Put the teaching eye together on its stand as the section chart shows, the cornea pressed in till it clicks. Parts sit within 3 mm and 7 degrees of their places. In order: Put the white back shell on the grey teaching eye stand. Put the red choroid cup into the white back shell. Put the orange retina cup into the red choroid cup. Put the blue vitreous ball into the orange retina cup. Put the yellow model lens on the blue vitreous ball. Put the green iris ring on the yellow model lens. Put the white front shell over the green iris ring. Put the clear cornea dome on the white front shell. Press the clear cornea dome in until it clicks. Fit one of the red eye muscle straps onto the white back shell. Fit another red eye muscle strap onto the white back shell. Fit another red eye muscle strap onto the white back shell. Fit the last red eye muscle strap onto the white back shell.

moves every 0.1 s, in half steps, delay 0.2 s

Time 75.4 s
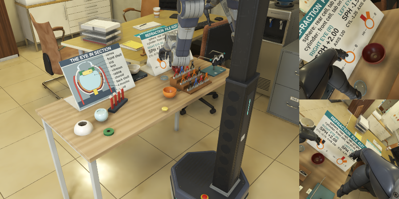C531 R582634711500600500424500565096t515488623i521606624m504606625r487607622l472604602e633642657 L530694694499600499519499402096t515515621i521391622m504390624r487390620l472393600e536641590

L563522548502514499500
L545528534502508499500
L527532517502506499500
L511522505
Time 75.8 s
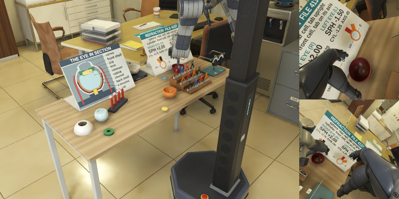C531 R582634711500600500424500565096t515488623i521606624m504606625r487607622l472604602e633642657 L544700705500600499508499400096t515515621i521391622m504390624r487390620l472393600e538635602

L502506499
hold
hold
L499512498t501498502i500504502m500504502r500504502l500504503
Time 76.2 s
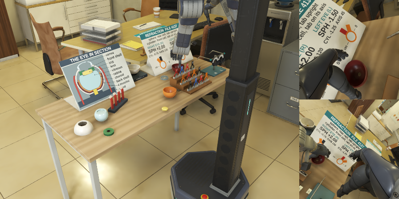C531 R582634711500600500424500565096t515488623i521606624m504606625r487607622l472604602e633642657 L545703706500600500507500400096t515515621i521391622m504390624r487390620l472393600e539633604

L500526500t501497502m500505501
L502526499i500503501m500501500
L500520497t500495501i500502500m500501500r500501500
Lt500498501i500501501
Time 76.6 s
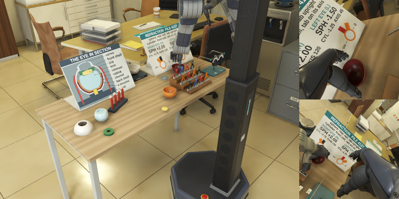C531 R582634711500600500424500565096t515488623i521606624m504606625r487607622l472604602e633642657 L545706706500600500507500400096t515513623i521394624m504394625r487394622l472396602e539633605

Lt500497501i500499500m500503501
L500498497t500501500i500500501m500501501
hold
Lt499494501i500502501m500504500r500504500l500503502
